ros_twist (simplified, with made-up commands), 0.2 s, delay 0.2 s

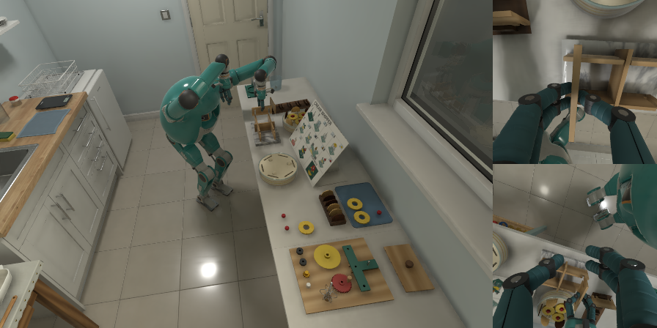R 328 -12 282, -1 -1 -100, -92 40 1, 30, tips 0 -24 146, 12 23 147, -12 22 146. L 414 211 136, -4 5 -100, 69 -72 -7, 1, tips 0 10 144, 12 -8 146, -12 -9 146. Base. Camera 1329 -1064 1110, -48 56 -68, 80 60 -7

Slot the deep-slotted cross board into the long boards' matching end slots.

right_twist: {linear: {x: 0.000, y: 0.000, z: 0.000}, angular: {x: 0.00, y: 0.00, z: 0.00}}
right_gripper: {position: 0.030}
right_thumb: {thumb_x: 0.000, thumb_y: 0.000, thumb_z: 0.000}
right_index: {index_x: 0.000, index_y: 0.000, index_z: 0.000}
right_middle: {middle_x: 0.000, middle_y: 0.000, middle_z: 0.000}
left_twist: {linear: {x: -0.004, y: 0.000, z: -0.019}, angular: {x: 0.00, y: 0.00, z: 0.02}}
left_gripper: {position: 0.001}
left_thumb: {thumb_x: 0.000, thumb_y: 0.000, thumb_z: 0.000}
left_index: {index_x: 0.000, index_y: 0.000, index_z: 0.000}
left_middle: {middle_x: 0.000, middle_y: 0.000, middle_z: 0.000}
cmd_vel: {linear: {x: 0.000, y: 0.000}, angular: {z: 0.00}}
